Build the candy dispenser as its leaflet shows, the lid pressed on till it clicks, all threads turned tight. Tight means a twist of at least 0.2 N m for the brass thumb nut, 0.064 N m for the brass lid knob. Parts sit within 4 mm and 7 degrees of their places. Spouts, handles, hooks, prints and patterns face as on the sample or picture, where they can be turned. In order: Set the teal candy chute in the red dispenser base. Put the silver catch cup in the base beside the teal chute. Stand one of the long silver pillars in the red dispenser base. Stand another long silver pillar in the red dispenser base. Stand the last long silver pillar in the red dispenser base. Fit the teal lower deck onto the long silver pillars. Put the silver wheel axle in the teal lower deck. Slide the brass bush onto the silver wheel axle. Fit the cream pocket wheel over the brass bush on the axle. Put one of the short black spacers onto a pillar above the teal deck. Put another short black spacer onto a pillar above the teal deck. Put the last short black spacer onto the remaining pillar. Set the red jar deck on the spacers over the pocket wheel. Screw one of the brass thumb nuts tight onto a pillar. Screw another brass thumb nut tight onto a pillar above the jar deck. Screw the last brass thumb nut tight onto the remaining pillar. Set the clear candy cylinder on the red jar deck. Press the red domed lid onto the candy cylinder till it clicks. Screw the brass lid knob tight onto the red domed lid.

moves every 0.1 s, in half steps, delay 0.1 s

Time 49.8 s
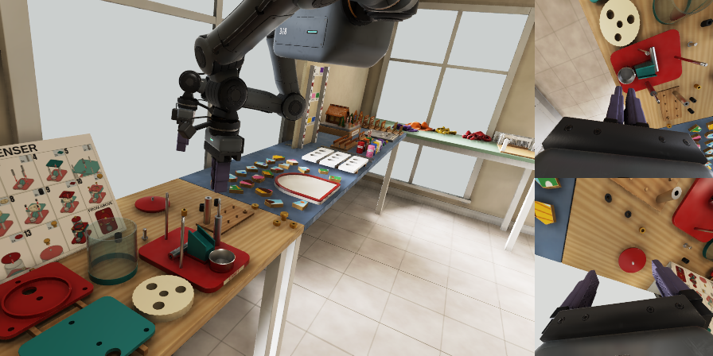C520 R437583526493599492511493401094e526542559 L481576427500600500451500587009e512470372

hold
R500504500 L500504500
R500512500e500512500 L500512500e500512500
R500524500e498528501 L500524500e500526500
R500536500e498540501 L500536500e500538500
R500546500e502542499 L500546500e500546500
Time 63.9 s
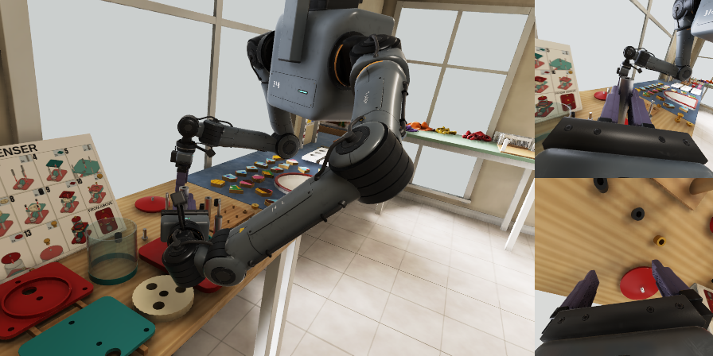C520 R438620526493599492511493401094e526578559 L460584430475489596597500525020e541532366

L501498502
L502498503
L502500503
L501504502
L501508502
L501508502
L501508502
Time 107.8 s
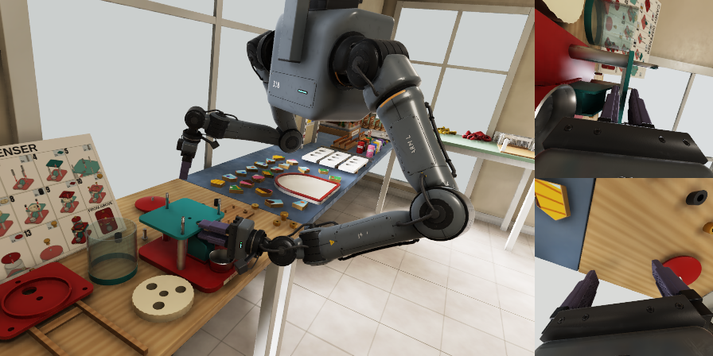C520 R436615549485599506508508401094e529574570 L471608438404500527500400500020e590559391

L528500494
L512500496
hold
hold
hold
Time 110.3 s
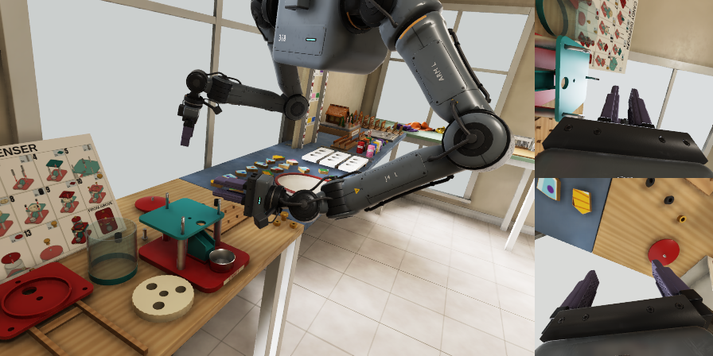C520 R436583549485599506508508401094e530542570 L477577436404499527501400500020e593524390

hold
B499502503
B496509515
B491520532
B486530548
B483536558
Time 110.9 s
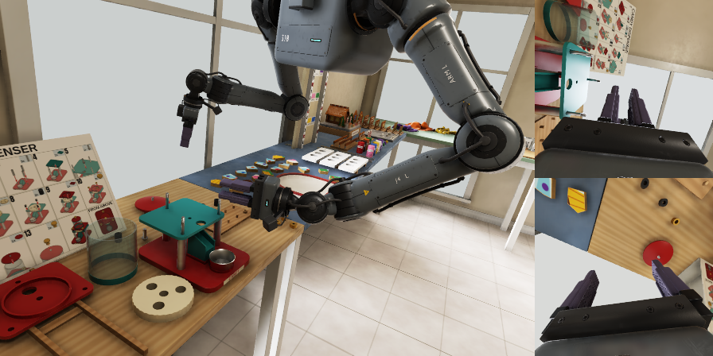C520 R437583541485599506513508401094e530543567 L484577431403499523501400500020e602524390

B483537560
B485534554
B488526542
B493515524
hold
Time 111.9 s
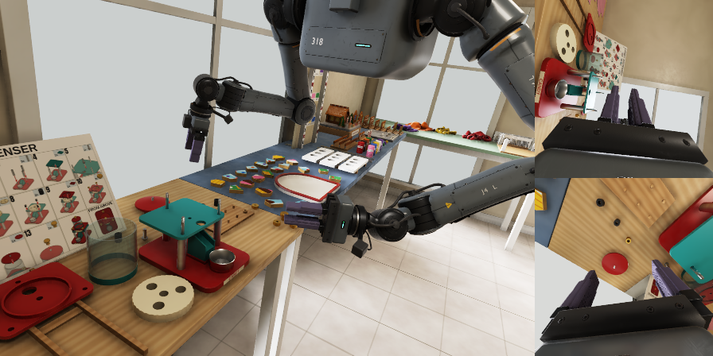C520 R449583507484599502534508406094e534543553 L518577410400499501501400500020e643524395

R500492500
R500484500500500500460
R500470500500500500460
R500462500500500500460
R500468500
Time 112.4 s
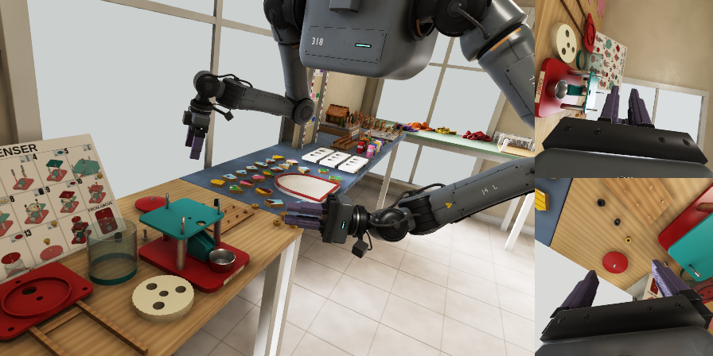C520 R449580507484599502534508406094e533543553 L518577410400499501501400500020e643524395

R500478500
R500490500500500500460
R500498500500500500460
R500500500500500500471
hold
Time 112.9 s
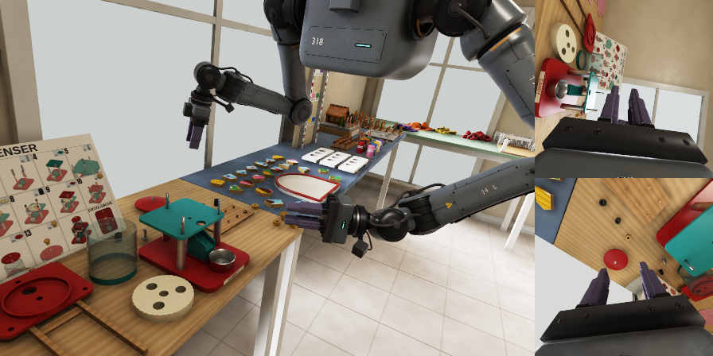C520 R449574507484599502534508406054e531543553 L518577410400499501501400500020e643524395

hold
hold
hold
hold
R499502498
R496510491499506498500
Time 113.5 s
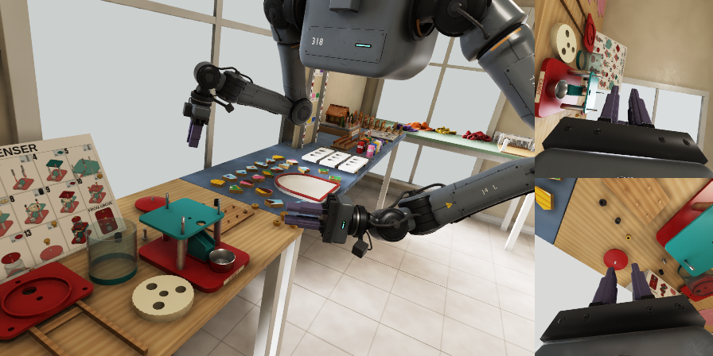C520 R449574507484599502534508406028e531543553 L518577410400499501501400500020e643524395

R488522474496516495500
R479534456494526495500
R471542439492534493500e459524453
R466550425491542492500
R460550412492546489500
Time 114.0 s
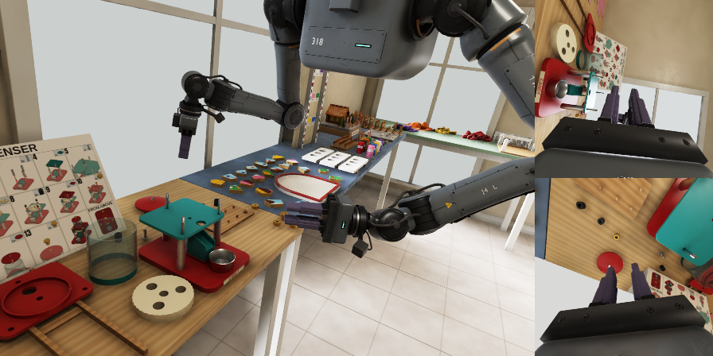C520 R443583496489599500512502401028e524547547 L518577410400499501501400500020e643524395

R458546406494548489500e433518428
R459538403496548491500e436512426
R462532408497546492500e438506429
R463522418498542494500e441502436
R468514431499536496500e449498446
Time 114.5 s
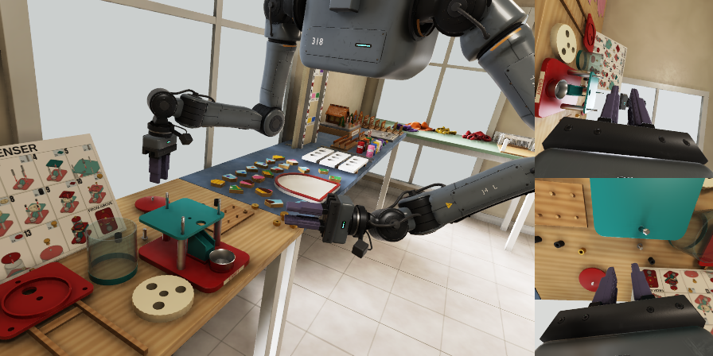C520 R432594471498600499468498405028e506551528 L518577410400499501501400500020e643524395

R474508447500530497500e460494458
R483504465502520499500e475494471
R491502482502510499500
hold
hold
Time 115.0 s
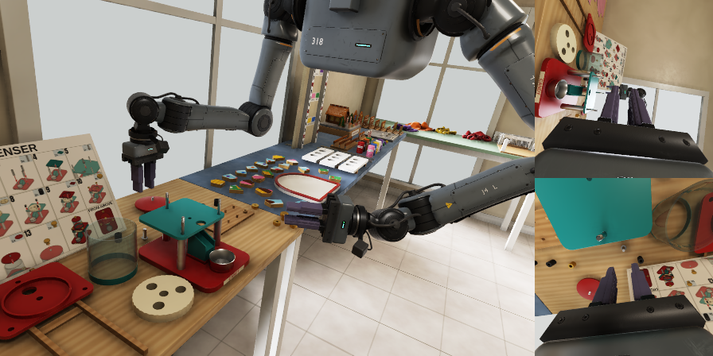C520 R427596460500600500450501414028e496550518 L518577410400499501501400500020e643524395

hold
hold
R500508500
R500518500
R501534502
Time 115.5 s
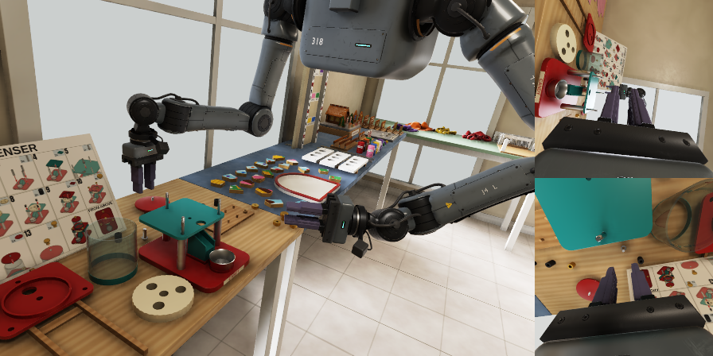C520 R427597460500600500450500414028e496550518 L518577410400499501501400500020e643524395

R501550502
R500566500
R500574500500500503500
R500568500
R500556503
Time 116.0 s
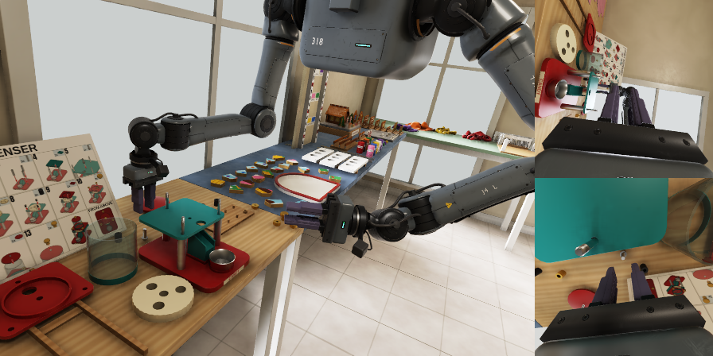C520 R427613460500600500450500414028e498550515 L518577409400499501501400500020e643524395

R498538501
R500522500
R499510498
hold
R500500500
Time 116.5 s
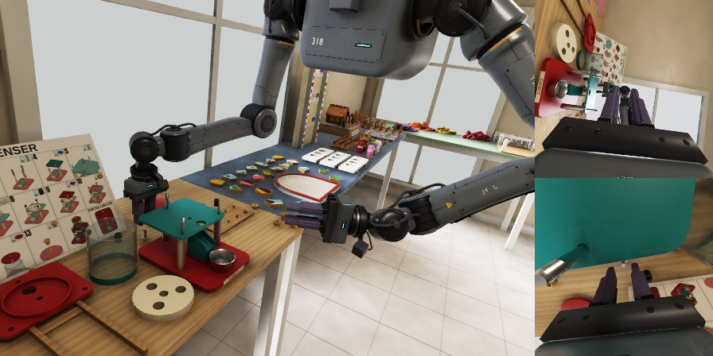C520 R427621461499600500450500414028e499550513 L518577410400499501501400500020e643524395

hold
hold
hold
R502508499
R503520500499500498500
R503536500
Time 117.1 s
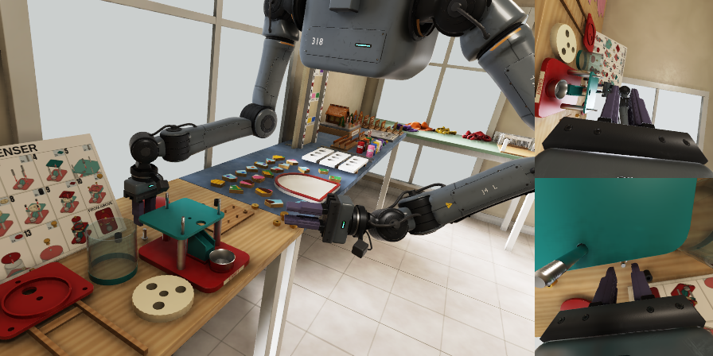C520 R427622461499600500450500414028e499550513 L518577410400499501501400500020e643524395

R503546500
R503538500
R500526500
R500514500
hold
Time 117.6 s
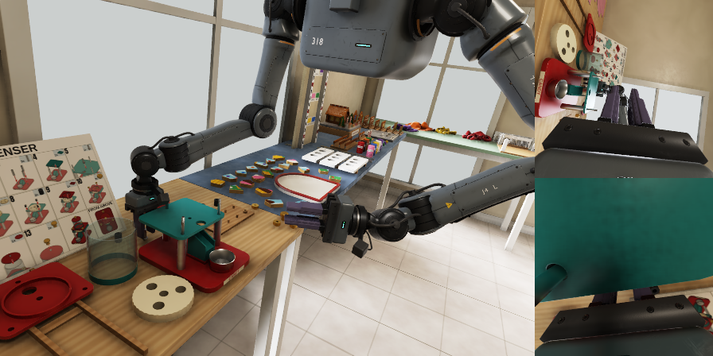C520 R428631461500600500450500414028e498550510 L518577410400499501501400500020e643524395

hold
R500498500500500500472
hold
R500500500
hold
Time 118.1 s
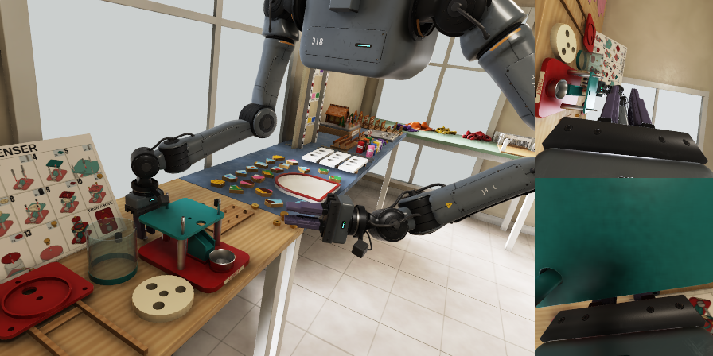C520 R428632461500600499450500414028e498550510 L518577410400499501501400500020e643524395

hold
hold
hold
hold
R500490500
R500476500
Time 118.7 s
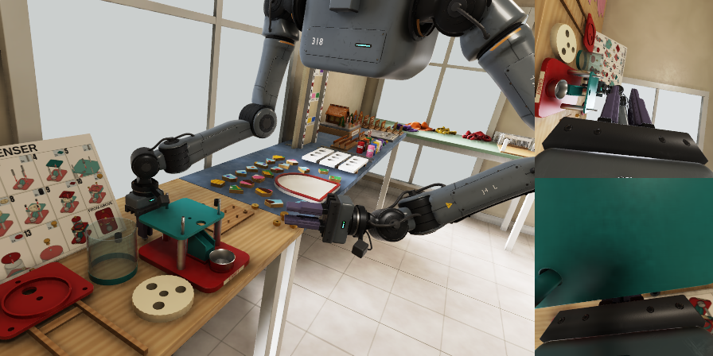C520 R428632461500600499450500414008e498550510 L518577410400499501501400500020e643524395

R498454501
R498434501
R500414500502500499500
R500400497
R503392498
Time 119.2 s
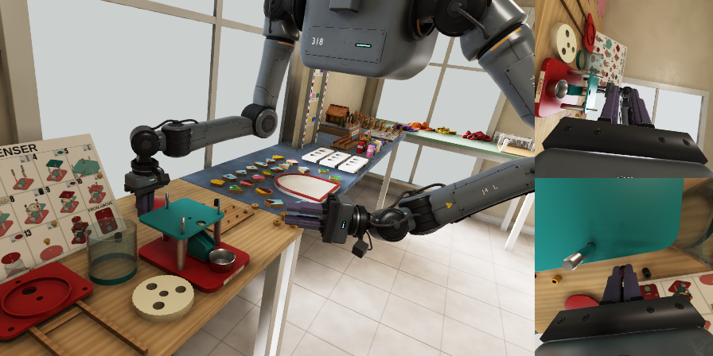C520 R428614461500600500450500414008e499550514 L519577410400499501501400500020e643524395

R510392497
R528400491
R549414482
R575450473
R593488467
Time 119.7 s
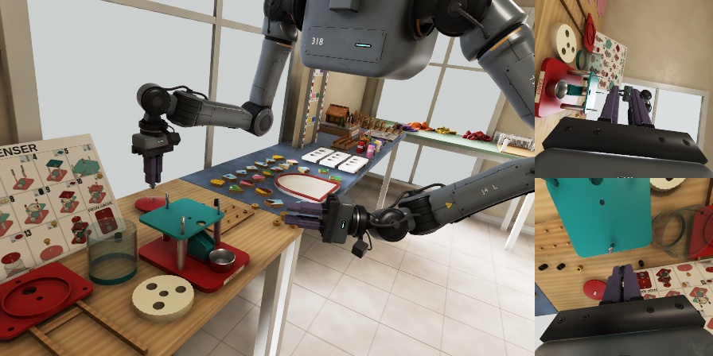C520 R436588457500600500450500414008e496550521 L518577410400499501501400500020e643524395

R601516464
R595530466
R575540473497498500500
R551544481
R527538489
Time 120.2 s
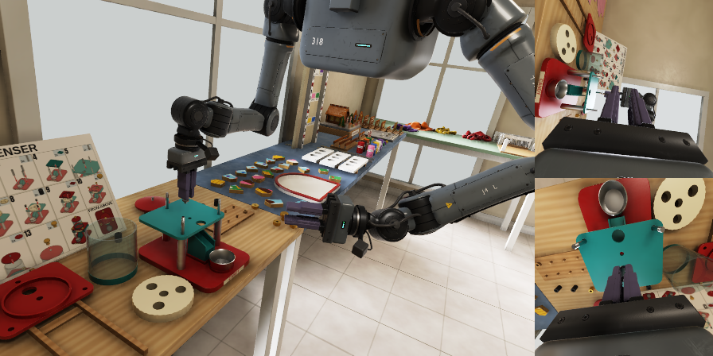C520 R459594449500600499450499413008e502551527 L518577410400499501501400500020e643524395

R508526497
R500514500
R500504500
hold
hold
hold
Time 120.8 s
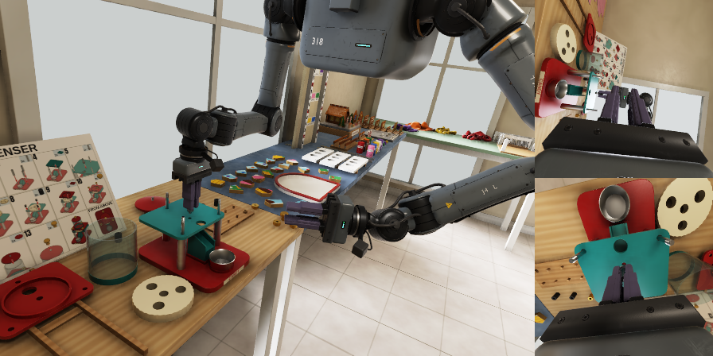C520 R461599448500600499450499413008e505551526 L518577410400499501501400500020e643524395

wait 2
R500502500
R500506500
R500508500
R499508498
R500508500
R500508500
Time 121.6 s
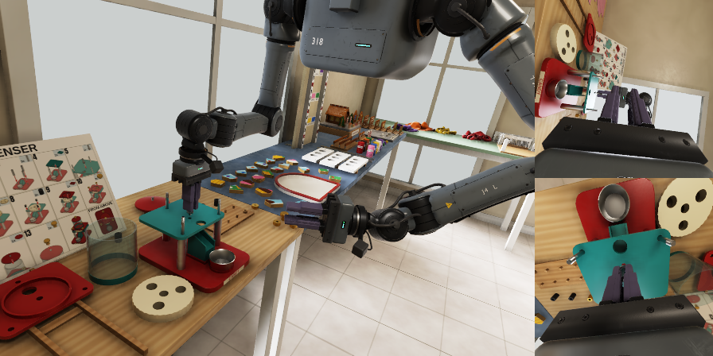C520 R461601448500600499450499413008e505551526 L518577410400499501501400500020e643524395

R498510501
R498508501
R500506500
R500506500
R500508500
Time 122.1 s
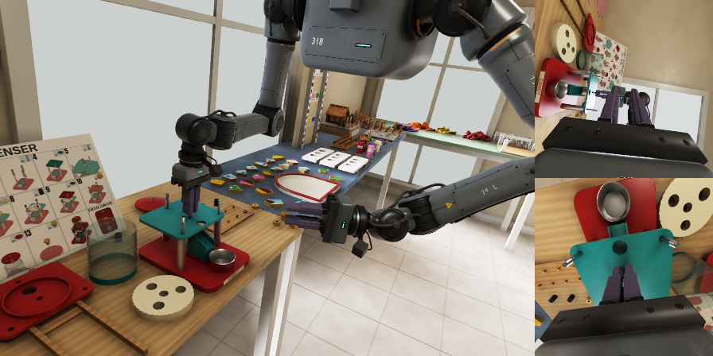C520 R461603448500600499450499413008e506551526 L518577410400499501501400500020e643524395

R500508500
R500506500
hold
hold
hold
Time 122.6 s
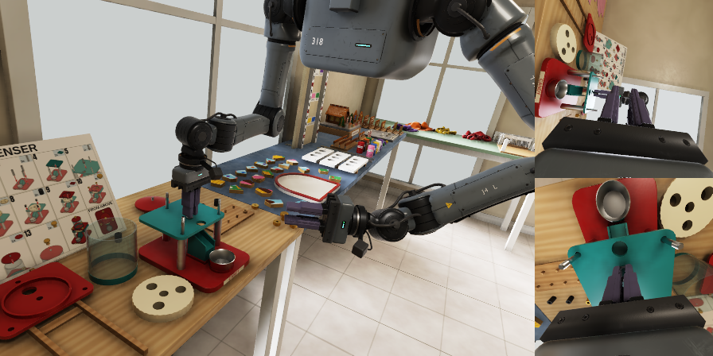C520 R461605448500600499450499413008e507551526 L518577410400499501501400500020e643524395

hold
R500502500
hold
R500500500500500500514
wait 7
R500490500
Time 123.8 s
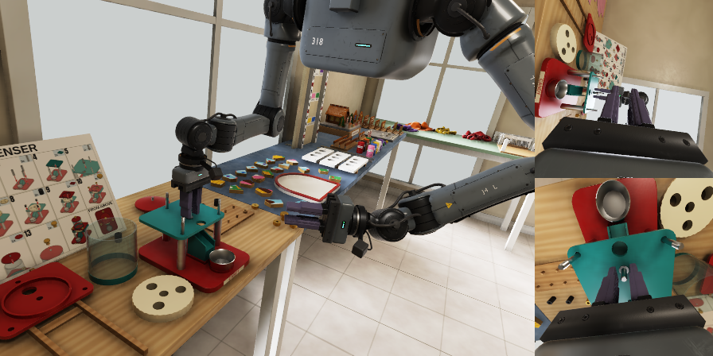C520 R461605448500600499450499413022e507551526 L518577410400499501501400500020e643524395

R500478500
R498458501
R496444508500498500500
R488450537502486499500e504500525
R481468570502472499514
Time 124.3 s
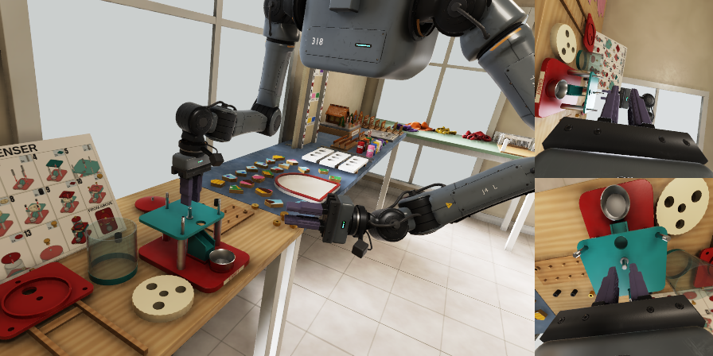C520 R460595449500600499452499412022e504551527 L518577409400499501501400500020e643524395

R476496591500466500500
R473518596500464500500
R471528597503462500500
R471528597501462502500
R471528597500462500500
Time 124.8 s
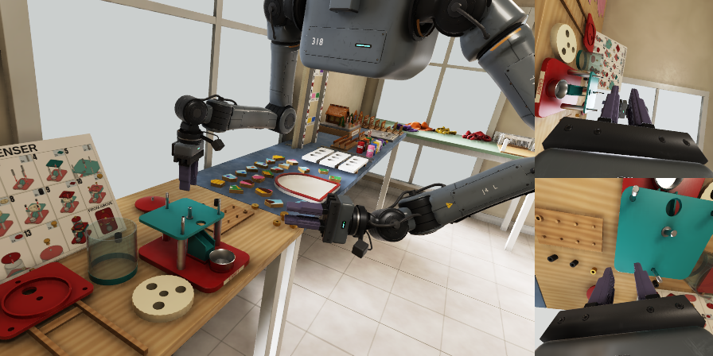C520 R454596475500600500484500401036e516550537 L518577409400499501501400500020e643524395

R471532597500462500500
R470536593501462502500
R474544588501464502500
R479564571501472502500
R485580549501480502500
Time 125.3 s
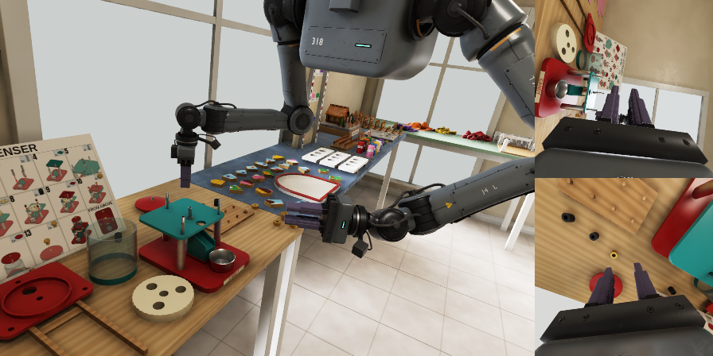C520 R446607500500600499518499402036e530548533 L518577410400499501501400500020e643524395

R491578527
R496566511500496500500
R498546501
R502528499
R500514500
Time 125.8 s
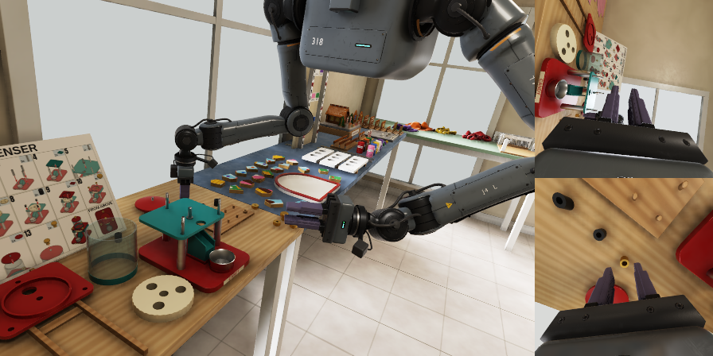C520 R445624506500600500525500403036e530549529 L518577409400499501501400500020e643524395

hold
hold
hold
hold
R502508499
R502518499501500502500
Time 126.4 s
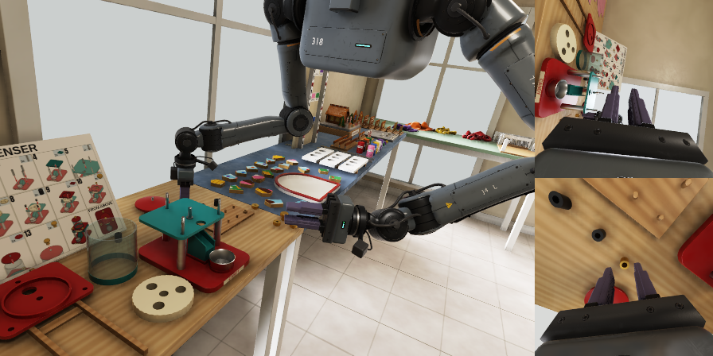C520 R445626506500600500525500403036e530549529 L518577410400499501501400500020e643524395

R502532499
R501540502
R502534499
R499522498
R500512500
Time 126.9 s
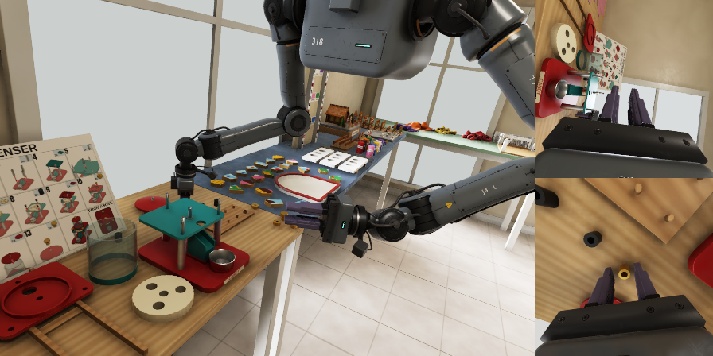C520 R445634505500600500525500403036e528549529 L518577410400499501501400500020e643524395

hold
hold
R500500500500500500472
hold
hold
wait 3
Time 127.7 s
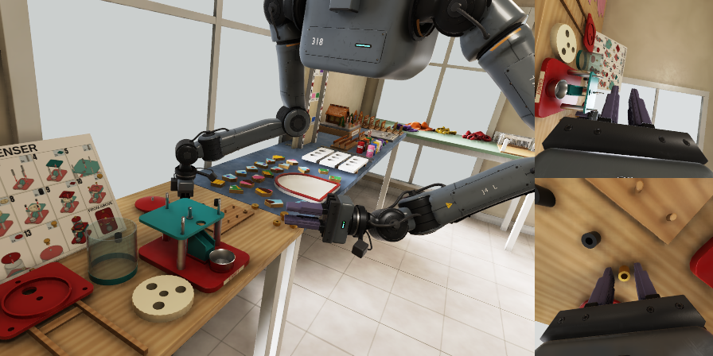C520 R445635505500600500525500403035e527549529 L518577410400499501501400500020e643524395

hold
hold
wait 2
R500490500
R500478500
R500458500
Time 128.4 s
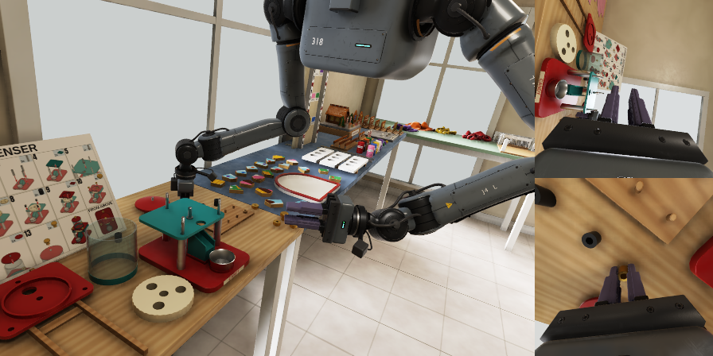C520 R445634505500600500525500403017e528549529 L518577410400499501501400500020e643524395

R500440497
R502422489
R506410478
R513414457
R519428435
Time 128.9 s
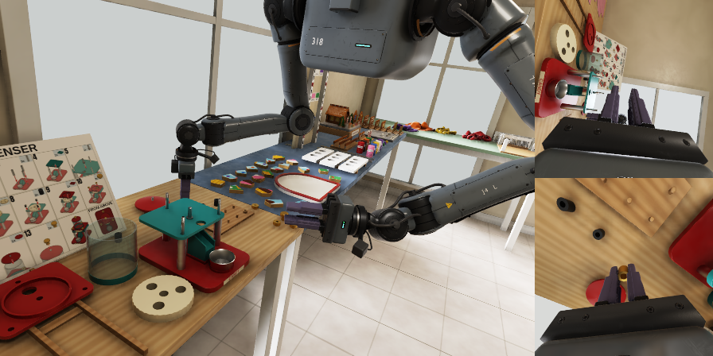C520 R446616503499600500525500403017e531548532 L518577410400499501501400500020e643524395

R524442419
R525454411
R526460405
R527464404500498500500
R527466404
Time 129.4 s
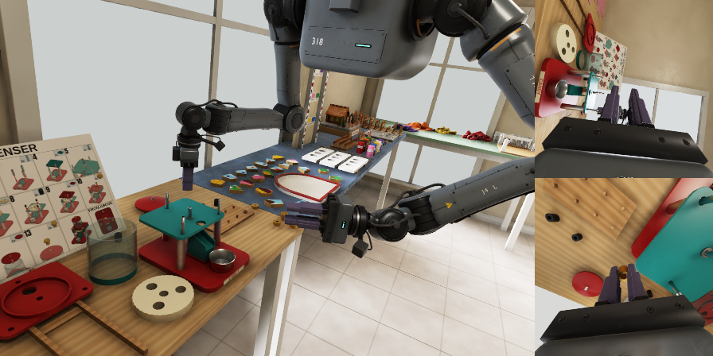C520 R452601481499600501525501403017e522549538 L518577410400499501501400500020e643524395

R526466405
R526466405
R526470409
R520488427
R514508446
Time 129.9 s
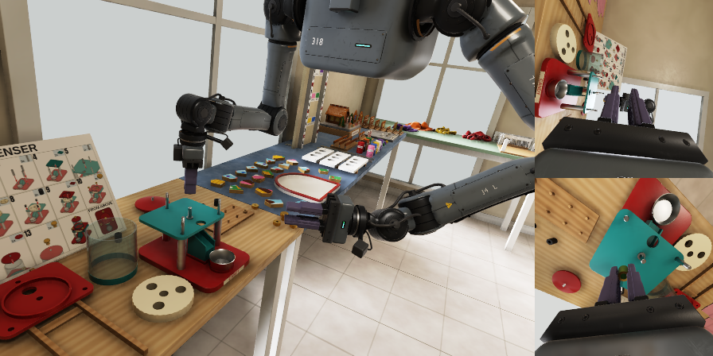C520 R459591455499600501526501403017e508551530 L518577410400499501501400500020e643524395

R508518471
R504520492
R501512502
R498504501
hold
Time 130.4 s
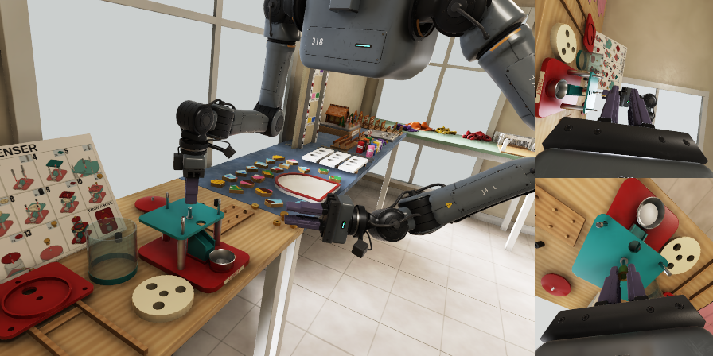C520 R461595448499600501526501403017e506551526 L518577410400499501501400500020e643524395

hold
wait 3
R500502500
R500504500
R500506500
R500508500
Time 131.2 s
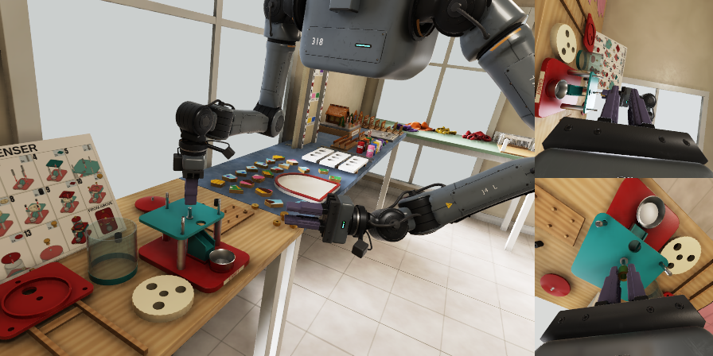C520 R461595448499600501526501403017e506551526 L518577410400499501501400500020e643524395

R499508498
R499506498
R499506498
R500508500
R500508500
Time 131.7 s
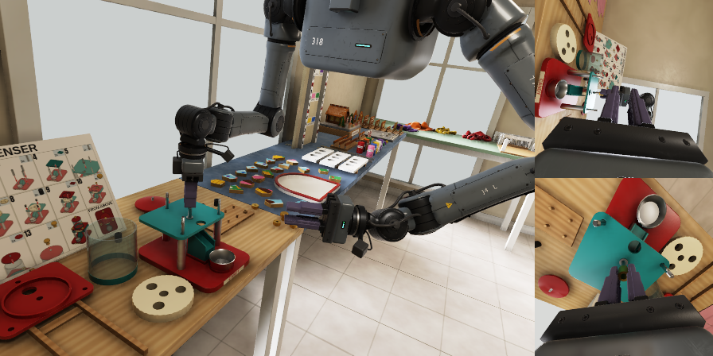C520 R461598448499600501526501403017e506551525 L518577410400499501501400500020e643524395

R500508500
R500506500
R500506500
R500506500
hold
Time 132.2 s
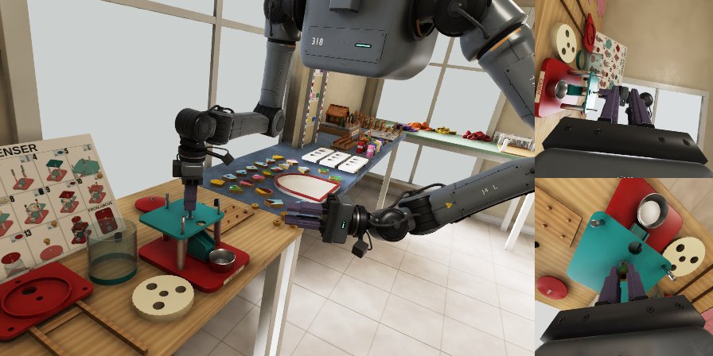C520 R461600448499600501526501403017e506551525 L518577410400499501501400500020e643524395

hold
hold
R500506500
R500512500
R501518502
R501520502
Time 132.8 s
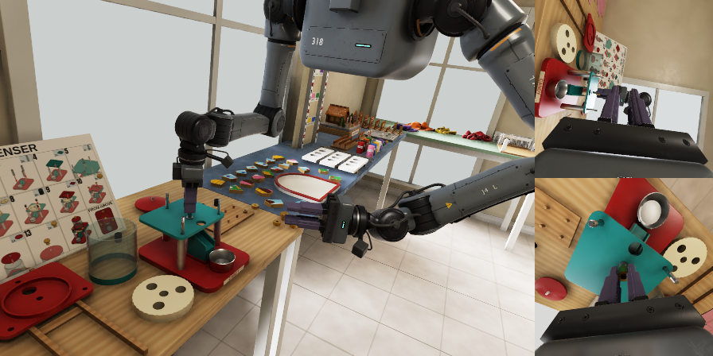C520 R461602448499600501526501403017e507551525 L518577410400499501501400500020e643524395

R500518500
R499514498
hold
R498502501500500500514
hold
hold
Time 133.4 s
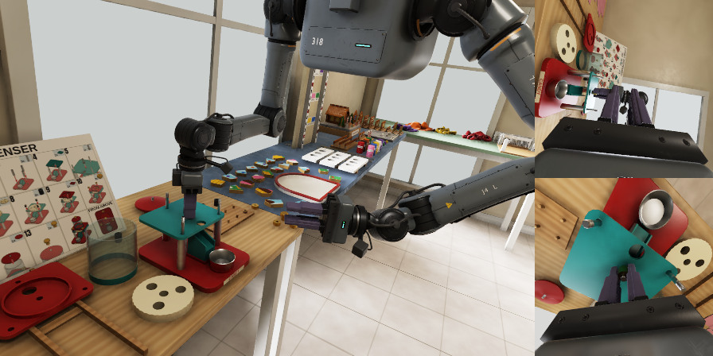C520 R461605448499600501526501403017e507551525 L518577410400499501501400500020e643524395

hold
R500500500
hold
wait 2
R500490500 L502500493
R500478500 L504500482
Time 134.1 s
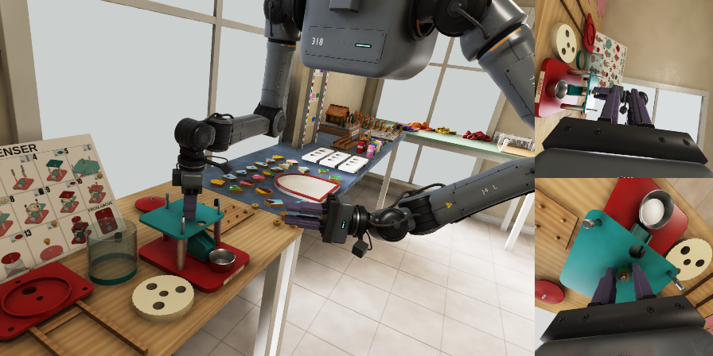C520 R461605448499600501526501403031e507551525 L518577410400499501501400500020e643524395

R500460500 L509500466
R500440500 L514500452
R502422499 L517500437
R500412497500500500540e489500488 L518500428
R499416498500500500540 L518500431
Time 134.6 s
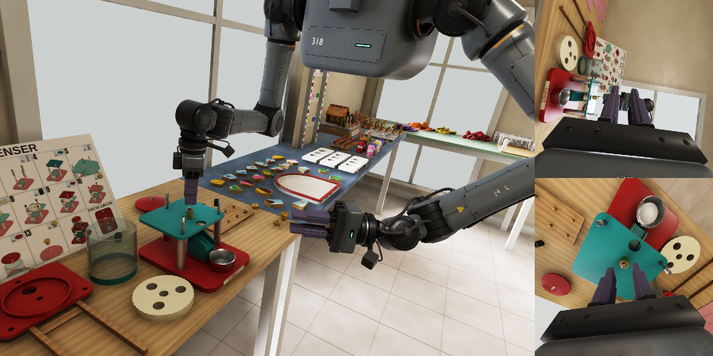C520 R461592448499600501526501403031e505551525 L521577399400499501501400500020e644520392

R500432500502500499540 L515498443
R500454500502500499540 L511500462
R500472500500500500540 L506500478
R501488502500500500531
L502500499
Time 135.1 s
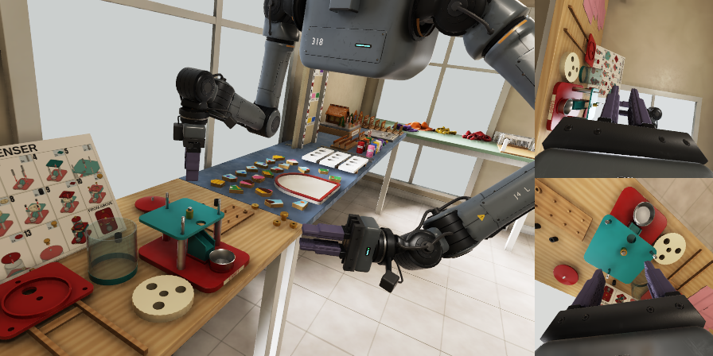C520 R461576448499600500526501403071e503551522 L525577386400499501501400500020e644517388

hold
hold
hold
hold
R500500497500498500500
R502500489498494501500
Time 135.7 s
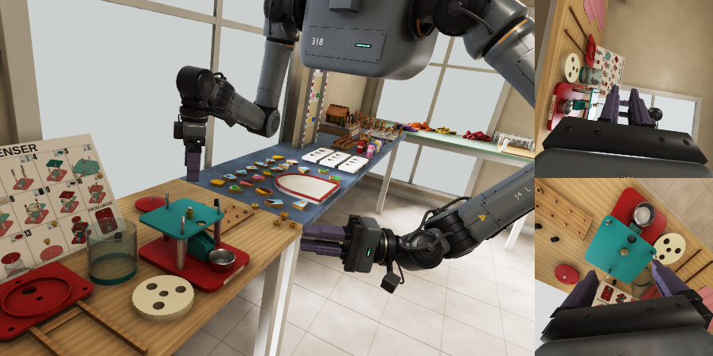C520 R461575448499600501526501403094e502551522 L525577385400499501501400500020e644517388

R503502475498484504500
R507504457496472508500
R512504440496460511500e480496480
R519504425495448514500e472494473
R523504412493438518500e470494467
